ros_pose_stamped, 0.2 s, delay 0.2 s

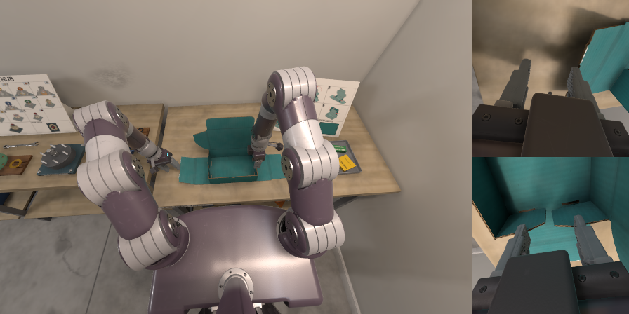R 415 -125 933, 2 0 -100, 100 2 2, 63. L 417 291 889, -5 -31 -95, 1 -95 31, 53. Base. Camera 7 -1 1670, 50 -3 -86, -6 -100 0
right_pose: {position: {x: 0.4148, y: -0.1253, z: 0.9327}, orientation: {x: 0.702, y: 0.713, z: 0.004, w: 0.007}}
right_gripper: {position: 0.0626}
left_pose: {position: {x: 0.4170, y: 0.2907, z: 0.8890}, orientation: {x: 0.987, y: 0.002, z: -0.028, w: 0.156}}
left_gripper: {position: 0.0530}
base: {forward: 0.0000, left: 0.0000, turn_left: 0.000}

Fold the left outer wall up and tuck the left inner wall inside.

right_pose: {position: {x: 0.4143, y: -0.1256, z: 0.9262}, orientation: {x: 0.701, y: 0.713, z: 0.002, w: 0.004}}
right_gripper: {position: 0.0634}
left_pose: {position: {x: 0.4187, y: 0.2491, z: 0.9041}, orientation: {x: 0.970, y: 0.002, z: -0.014, w: 0.243}}
left_gripper: {position: 0.0536}
base: {forward: 0.0001, left: 0.0000, turn_left: 0.000}
